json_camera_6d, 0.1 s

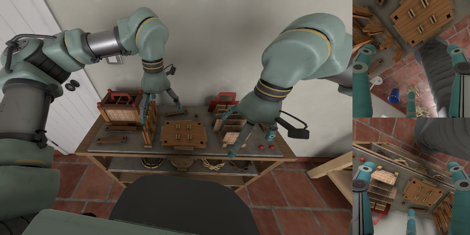R 202 53 366, 0 70 72, -99 -10 9, 142, tips 0 -82 147, 71 41 147, -71 41 147. L -66 -37 453, 0 70 72, 99 9 -9, 142, tips 0 82 147, 71 -41 147, -71 -41 147. Base. Camera 568, 0 -70 -72
{"right": {"position": [0.202, 0.053, 0.366], "rotation": [-0.135, 0.709, -0.692, -0.991, -0.097, 0.093], "gripper": 0.142, "thumb": [0.000, -0.082, 0.147], "index": [0.071, 0.041, 0.147], "middle": [-0.071, 0.041, 0.147]}, "left": {"position": [-0.066, -0.037, 0.453], "rotation": [0.131, -0.710, 0.692, 0.991, 0.093, -0.092], "gripper": 0.142, "thumb": [0.000, 0.082, 0.147], "index": [0.071, -0.041, 0.147], "middle": [-0.071, -0.041, 0.147]}, "base": [0.000, 0.000, 0.000]}

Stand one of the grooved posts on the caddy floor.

{"right": {"position": [0.202, 0.053, 0.367], "rotation": [-0.134, 0.709, -0.693, -0.991, -0.096, 0.094], "gripper": 0.142, "thumb": [0.000, -0.082, 0.147], "index": [0.071, 0.041, 0.147], "middle": [-0.071, 0.041, 0.147]}, "left": {"position": [-0.067, -0.037, 0.453], "rotation": [0.131, -0.709, 0.693, 0.991, 0.093, -0.093], "gripper": 0.142, "thumb": [0.000, 0.082, 0.147], "index": [0.071, -0.041, 0.147], "middle": [-0.071, -0.041, 0.147]}, "base": [0.039, -0.012, 0.047]}
